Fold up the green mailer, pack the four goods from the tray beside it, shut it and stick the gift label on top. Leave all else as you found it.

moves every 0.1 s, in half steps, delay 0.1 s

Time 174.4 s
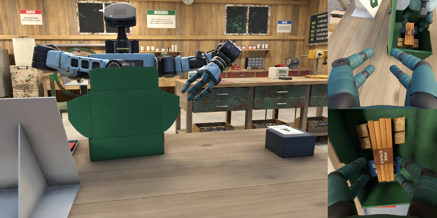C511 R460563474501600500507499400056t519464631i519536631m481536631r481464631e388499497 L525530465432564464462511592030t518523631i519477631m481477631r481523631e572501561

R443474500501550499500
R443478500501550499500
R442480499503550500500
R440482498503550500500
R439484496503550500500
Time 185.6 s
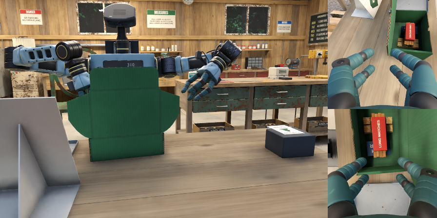C511 R438542469539592497517490402055t519464631i519535631m481535631r481465631e354499509 L525530466432564464462511592030t518523631i519477631m481477631r481523631e572501561

R408436432502504456500
R414446419500504455500
R422458407500504455500
R436476395502504456500
R453492394503502460500e532518467
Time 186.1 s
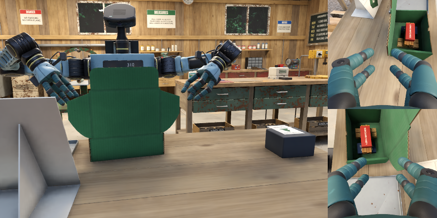C511 R421531453566575497510487401055t519464631i519535631m481535631r481465631e342505517 L525530465432564464462511592030t518523631i519477631m481477631r481523631e572501561

R471502421501502472500
R486502455
hold
hold
hold
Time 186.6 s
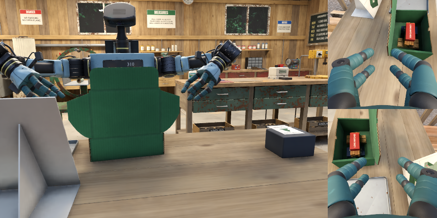C511 R416530440577564497508486401055t519464631i519535631m481535631r481465631e346507513 L524530465432564464462511592030t518523631i519477631m481477631r481523631e572501561

hold
R501500501
hold
R503500503
R503500503
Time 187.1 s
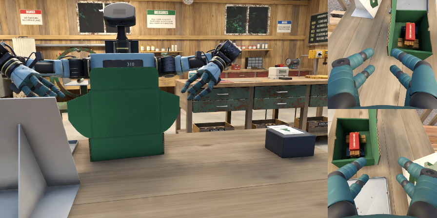C511 R416530440577564497507486401055t519464631i519535631m481535631r481465631e346507513 L525530465432564464462511592030t518523631i519477631m481477631r481523631e572501561

R503500503
hold
hold
hold
R513510503t500505500i500495500m500495500r500505500 L486508501497500500500t500496500i500504500m500504500r500495500
R527522505503498500500 L470520500494500498500
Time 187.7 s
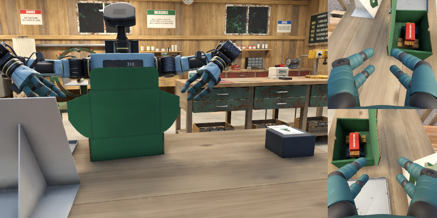C511 R417530440577564497507486401054t519465631i519535631m481535631r481465631e347507513 L524530465432564464462511592030t518523631i519477631m481477631r481523631e572501561

R537532509t500505500i500495500m500495500r500505500 L460530497m500504500r500495500
R539534510t500505500i500495500m500495500r500505500 L457534494t500496500i500504500m500504500r500495500
R540536512t500505500i500495500m500495500r500505500 L456536493i500504500m500504500r500495500
R540536512t500505500i500495500m500495500r500505500 L456536493t500496500i500504500m500504500r500495500
R540534512t500505500i500495500m500495500r500505500 L458536493t500496500i500504500m500504500r500495500
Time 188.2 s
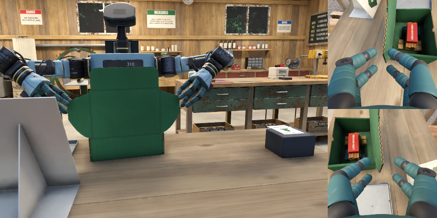C511 R424537442577564498508487401039t519473631i519528631m481528631r481472631e348509512 L517537464433564463462513591017t518517631i519483631m481484631r481515631e572502560

R539534513t500505500i500495500m500495500r500505500 L460534494t500496500i500504500m500504500r500495500
R528524511t500505500i500495500m500495500r500505500 L471524496t500496500i500504500m500504500r500495500
R515512508t500505500i500495500m500495500r500505500 Lt500496500i500504500m500504500r500495500
Rt500505500i500495500m500495500r500505500 L494504500t500496500i500504500m500504500r500495500
Rt500505500i500495500m500495500r500505500 Lt500496500i500504500m500504500r500501500
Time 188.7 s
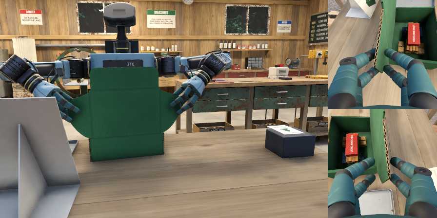C511 R430542443577564498508487401024t519480631i519521631m481521631r481479631e349511511 L511542463433564463462513591006t518511631i519489631m481489631r481509631e571503557

Rt500505500i500495500m500495500r500505500 Lt500496500i500504500m500504500r500502500
Rt500505500i500495500m500495500r500505500 Lt500498500i500504500m500499500
Rt500505500i500495500m500495500r500505500 Lt500496498i500506497m500507497r500492497
Rt500505500i500495500m500495500r500505500 Lt500487493i500520489m500521489r500477488
Rt500505500i500495500m500495500r500505500 Lt500479487i500531478m500532479r500466478
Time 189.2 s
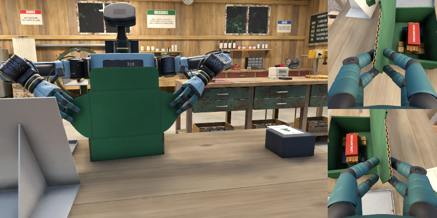C511 R430542443577564498508487401010t519488631i519514631m481514631r481486631e349511511 L510542463433564463462513591000t518508631i519492631m481492631r481508631e571503557

Rt500505500i500495500m500495500r500505500 Lt500477486i500534475m500534476r500465475
Rt500505500i500495500m500495500r500505500
Rt500504500i500495500m500495500r500505500 Lt500479487m500533475r500467476
Rt500499500i500499500m500499500r500505500
Rt500510495i500485492m500486493r500513493
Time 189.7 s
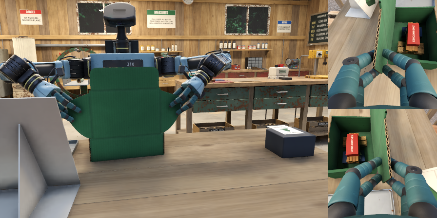C511 R430542443577564498508487401000t519493632i519509632m481509632r481492631e349511511 L510542463433564463462513591000t518506629i519493630m481493630r481506630e570503557

Rt500519489i500472482m500473483r500526483
Rt500525484i500464473m500464473r500534474
Rm500465474
Rr500532476
R496496502 L499496504
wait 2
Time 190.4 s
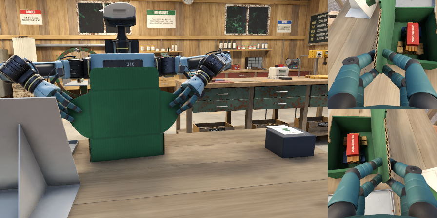C511 R430542443577564498508487401000t519495630i519507631m481507631r481495630e349511511 L510542463433564463462513591000t518506629i519493630m481493630r481506630e571503557

L500496503
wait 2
R496498510500516500500 L498498509500484500500
R495498517500534500500 L494498516501468501500
R496498526501546501500 L489498522501454501500
R496498529501550501500 L486496525501450501500
R499498528501552499500e459480544 L485496526500448503500e504488525
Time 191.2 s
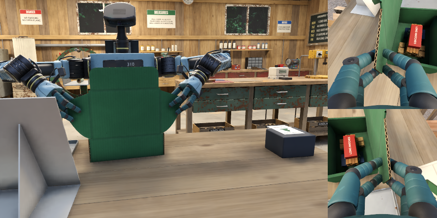C511 R430542445575565488495488401000t519495630i519507631m481507631r481495630e345511515 L510542464439565455450513586000t518506629i519493630m481493630r481506630e572502561

R502500528501552499500 L483498525500450503500e504478528
R505500531500552497500 L480500525497448503500
R505500534498552496500 L479500527497448503500
R508502534497552495500 L477500525496448504500
R509502532498552493500 L476500524496448504500
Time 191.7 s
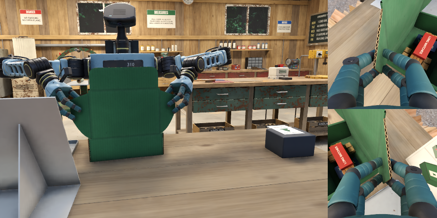C511 R430542450566564462460488409000t519495630i519507631m481507631r481495630e337507523 L507542468459564436423513562000t518506629i519493630m481493630r481505630e573498566

R513502530498552493500 L474502520493448505500
R514502529498552493500t500522486m500465473r500531477 L474502517492448506500
R516504527497552492500 L474502514492448506500
R517504526495552490500 L472502513492448506500
R520504523497552489500 L472502510491448508500e459478423
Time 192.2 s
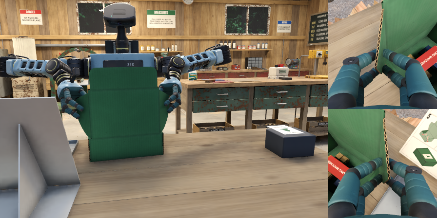C511 R432543455551561439430488429000t519495630i519507631m481507631r481495630e336507524 L502543472482561423406512531000t518506629i519493630m481493630r481505630e571497562

R521504521497552489500 L471502509491448508500e450478415
R522502520497552489500e553500443 L469502507489448509500
R522504520495552488500e562498440 L471502506489448509500
R524504518495552488500 L471504506489448509500
R524504518494552486500 L471504506488450508500
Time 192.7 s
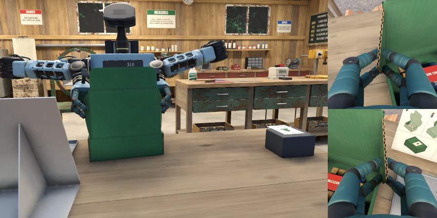C511 R436544459530556423409492459000t519495630i519507630m481507630r481495630e344507515 L497544474509556418400508495000t518506629i519494630m481493630r481505630e562493546

R522506517491548486500 L472506504485452508500
R519510517486544485500 L475508507481456507500
R511516521478530486500 L480516514475468501500e429502442
R507522528469516486500e548492476 L484522521467482498500e431488454
R505528534462504488500e572404479 L490528526461494492500e427478462
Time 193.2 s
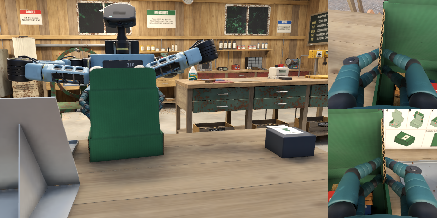C511 R439545462509548413401500489000t518494630i519507630m481507630r481495630e359510504 L493545475532548419407501464000t518506629i519494630m481493630r481505630e547494530

R499534531460500488500e629330484 L493532529457500488500t501479488i500533475e418480462
R489530522461498492500e658324496 L496530526460504488500e419488468
R485520508473500497500m500467475r500533475e625380507 Le441494477
R486508501e570442509
hold
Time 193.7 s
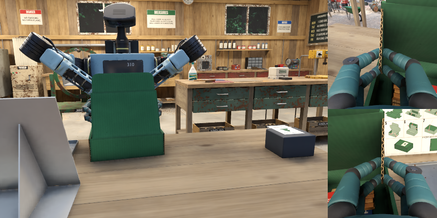C511 R439551467512523403401505489000t519494630i519507630m481506630r481494630e380486502 L492550480535523409407496463000t519506630i519494630m481493630r481506630e532490523

R494500498 L499500501499500499500
hold
hold
R500498503t500520489i500471480m500471480r500528481
R499494510501504499500t500509496i500487493m500487493r500513493
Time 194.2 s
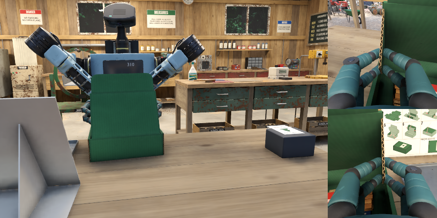C511 R438551467511522403401504490000t519494630i519506630m481506630r481494630e383483502 L492551480535522409407496463000t519506630i519494630m481493630r481506630e530490523

R501472535509512492500t500499500i500501500m500501500r500499500
R502444564519522485500t500497500i500503500m500503500r500497500
R509422580526530480500t500496500i500504500m500504500r500495500e494464519
R515412583528532477500t500485500i500514500m500513500r500485501e502448528
R523410574530532476500t500478500i500526499m500524499r500478501e512434538
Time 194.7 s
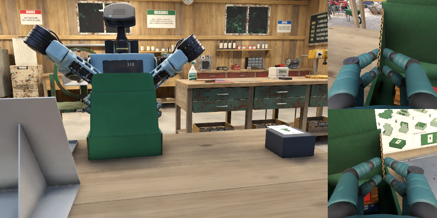C511 R439543476501531405401512503005t518490631i519511631m481513631r481490630e382481504 L491551480535522409407496463000t519506630i519494630m481493630r481506630e531490523

R529410563530532473500i500521500m500525498r500481500e515428546
R536412550530532473500i500512500m500514499e513432546
R539414540529532470500t500496500i500503500m500502500r500494500e511446539
R546416530529530470500m500496501e509452538
R548418518528530469500e512462532
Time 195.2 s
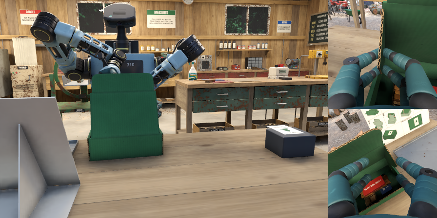C511 R445525487489551415408528529047t518469631i519532631m481535630r481470631e384468512 L492551480535522409407496463000t519506630i519494630m481493630r481506630e531490523

R551424508528528469500e514476520
R555428498529528467500e519490509
R556432488529528467500
R555436480528528469500
R556444473528528469500
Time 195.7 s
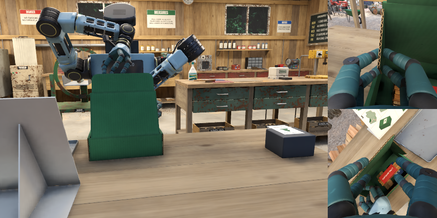C511 R456511488486570430424538553047t518468631i519532631m481532631r481469631e388463516 L492551480535522409407496463000t519506630i519494630m481493630r481506630e531490523

R556450467528528469500
R557458463528528469500
R556464458527528470500
R555474456527530470500
R555484453527530470500
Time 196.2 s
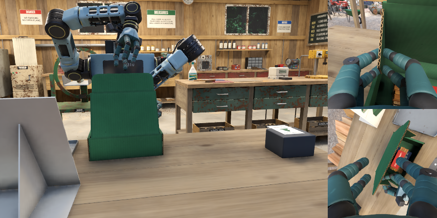C511 R468502480490585449446539575047t518468631i519532631m481532631r481469631e396465514 L492551480535522409407496463000t519506630i519494630m481493630r481506630e531490523

R554500452529530470500
R551518452529530470500
R547546453527530470500
R540566464525528472500
R524564494517520478500
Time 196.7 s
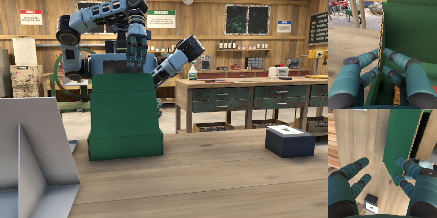C511 R479505471500595469471529591047t518468631i519532631m481532631r481469631e407471511 L492551480535522409407496463000t519506630i519494630m481493630r481506630e531490523

R504550528
R492542549502504494500
R488544553
R488556543504500501500 L499498501t499479488i500533474m501533477
R492564533509500502500
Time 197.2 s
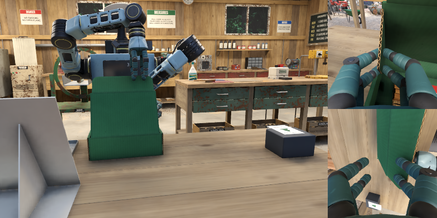C511 R480515476506597474480526594045t518468631i519530630m481529631r481469631e404475507 L492551480535522409407496463000t519506630i519494630m481493630r481506630e530490523

R494572519514500505500i500502501m500504501
R498576509519500506500i500503502m500505501
R500576494524500506500i500504502m500506501
R502570486526498507500i500505501m500507501
R501552487520498504500i500506501m500504500
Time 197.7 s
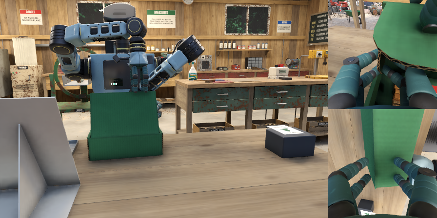C511 R479529479503599487480514597043t518468631i519528631m481531631r481469631e403481504 L492551480535521409407496463000t518506630i519494630m481493630r481506630e530490523

R500528494509500502500i500506501m500499500
R498498506496500499500m500498500
R495476517489500498500
R494462522484500497500
R494458522483500495500m500498500
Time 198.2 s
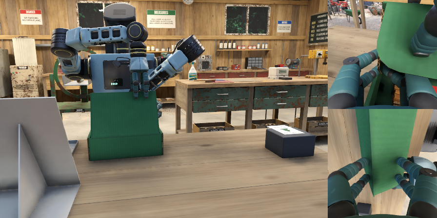C511 R479531479502599490479510597049t518468631i519533631m481533631r481467631e404484503 L492551480535521409407496463000t518506630i519494630m481493630r481506630e530490523

R495468514i500501500r500502499
hold
R497492503i500499500m500500499
Rm500501500r500499500
Rm500501500
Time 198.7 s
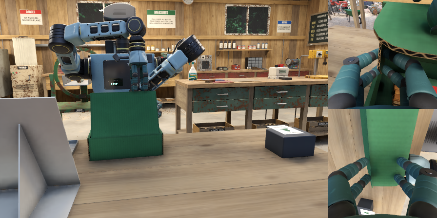C511 R479526481504599484480517596048t518468631i519533631m481531631r481469631e402480504 L492551480535522409407496463000t518506630i519494630m481493630r481506630e530490523

hold
L497498503t500489495i500519489m500518490r500482490
Ri500499500 L496498504t500500499i500501500m500501500r500501500e490492499
L494498519508496500500t500502500i500498500m500498500r500502500e480480501
L488500543521490500500t500504500i500496500m500496500r500504500e470464503
L485500565534482501500t500510501i500490500m500490500r500511500e468454506
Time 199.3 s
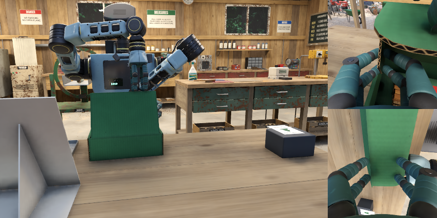C511 R479526481504599484480517596048t518468631i519533631m481532631r481468631e402480504 L492551480535522409407496463000t518508630i519492631m481491631r481508631e529489523

L486502579543478500500t500519500i500479499m500479499r500520500e462446512
Ri500498499 L493498580547478502500t501516501i500478499m500482500e473442521
L502494579550478501500m500489500e483436531
L516490573550478504500i500496500m500497500r500505500e512442538
L528486565551480505500i500502501e544458541
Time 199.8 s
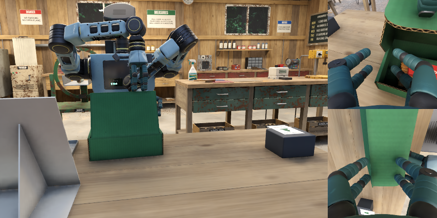C511 R479526481504599484480517596047t518468631i519531631m481532631r481468631e402480504 L490551494546545424413508452042t519527631i519469630m481472631r481526631e523478526

Ri500501500 L548482545550484510500i500504501
L568478520548490516500
L586480485544498523500e657524586
L598484448537506530500e663550600
Rm500499500 L598494413528512535500e643566595
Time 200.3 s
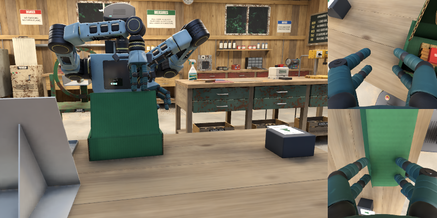C511 R479526481504599484480517596047t518468631i519531631m481532631r481468631e402480504 L501548502548571448416519449040t519528631i519471631m481471631r481528631e541474537

L591502391518516537500e608568580
R499500501499500501500 L579510378511520539500e574566555
L567518370506522538500e547556531
L554526364502524540500e524552503
L541532360501526541500e506548478
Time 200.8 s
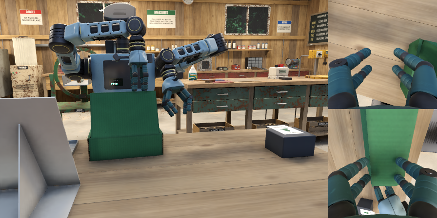C511 R479526481503599483480517596047t518468631i519531631m481531631r481468631e402480504 L518550481522588458408503460040t519528631i519472631m481471631r481528631e563486552

L523540360500526543500e490548457
L503548364498528541500
L478554374498528541500
L452560388500530543500
L423562412502530540500
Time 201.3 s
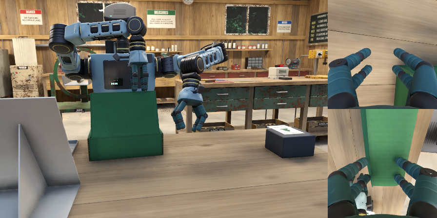C511 R479526481503599483480517596047t518468631i519531631m481531631r481468631e402480504 L521558453488591460405477477040t519528631i519472631m481471631r481528631e561496544

L395564444505530537500
L395552471504524528500
L424532489
Rm500500501
hold
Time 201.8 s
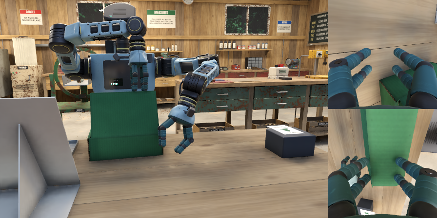C511 R479526481503599483480517596047t518468631i519531631m481531631r481468631e402480504 L505570441461586468410456493040t519528631i519472631m481471631r481528631e551509531

L492500503
Rm500501500
L496500504
L494500516
Rm500501500 L492500530500498500500
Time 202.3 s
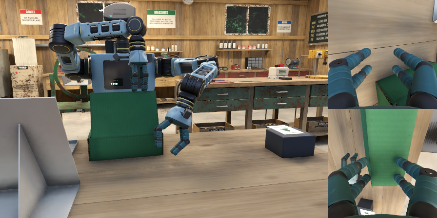C511 R479526481503599483480517596047t518468631i519531631m481531631r481468631e402480504 L503570441459586468411455494040t519528631i519472631m481471631r481528631e551509530

L490500542
R497500503499500499500m500501500 L490502545500496500500
R496500507490502496500 L491502540
R494502510483502495500 L492500533
R495514506483502495500 L494500522
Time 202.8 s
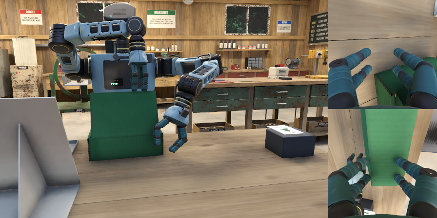C511 R479526481504598482480518596047t518468631i519531631m481531631r481468631e402480504 L501571448460585467411455492040t519528631i519472631m481471631r481528631e555508535

R496530502489502498500m500502500
R499544499
R497552500501500501500m500503500 L499498501
R496556507i500500501m500501501e500516492
R494556513500500500500r500501501 L499498501
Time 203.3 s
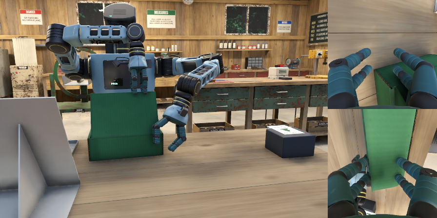C511 R479532481505597475481526595048t518468631i519532631m481533631r481468631e400480504 L501571451460586467411455492040t519528631i519472631m481471631r481528631e557507536

R494554519489500498500t500503500i500495500m500496500r500504500
R493552523477500496500t500506499i500490498m500489498r500509498
R493552526468500493500r500509498
R493554523465500491500r500507499
R494556519467500492500t500501500i500494499m500495499r500504500
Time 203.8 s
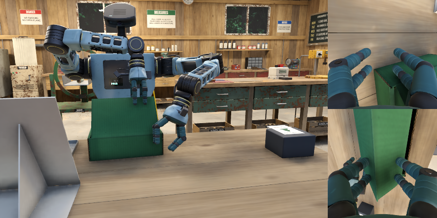C511 R478542485506594466482535592043t518471630i519530630m481531631r481471630e398481503 L501571451460586467411455492040t519528631i519472631m481471631r481528631e557507536

R495558514468500493500t500499501i500497500m500498500r500501501
R497556513468500493500i500499500m500499500r500499501
R495550514468500493500t500498501i500500501m500500501r500498501
R495532517489500498500
R494516519513500503500i500500501m500501500r500498500
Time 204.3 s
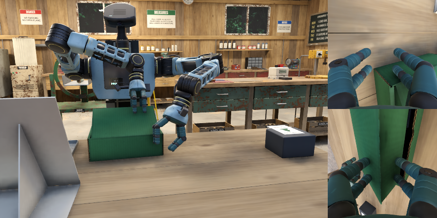C511 R477553488511583445484556581043t518470631i519530630m481530631r481471631e401480504 L501571451460586467411455492040t519528631i519472631m481471631r481528631e557507536

R495504517534500506500t500499500r500499500
R495500517542500507500i500500499e482516490
R495502517546500509500
R495506517546500509500t500504499i500497499m500497499r500506499
R497514513547500510500t500506499i500494499m500494499r500509499
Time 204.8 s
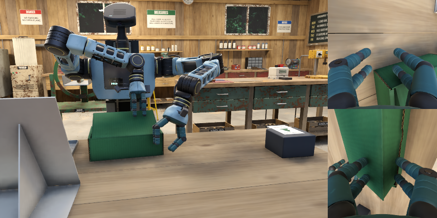C511 R476555492508591460483540590047t518467631i519531631m481531631r481467631e400482503 L501571451460586467411455492040t519528631i519472631m481471631r481528631e557507536

R496522510547500510500t500506499i500493499m500493499r500509499
R498532509549500508500t500505500i500495500
R498536506544500507500t500501500i500499500m500499500r500503500
R498528506533498505500t500499500i500502501m500502501r500501500
Rt500498500i500504501m500503501r500498500
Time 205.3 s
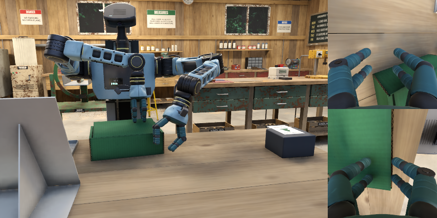C511 R476559494502600492481508598036t518472631i519524630m481525630r481473630e400491499 L501571451460586467411455492040t519528631i519472631m481471631r481528631e557507536

Rm500503501
Ri500503500m500503500r500498500
Rt500499500
Ri500502500m500502500
Rr500498500
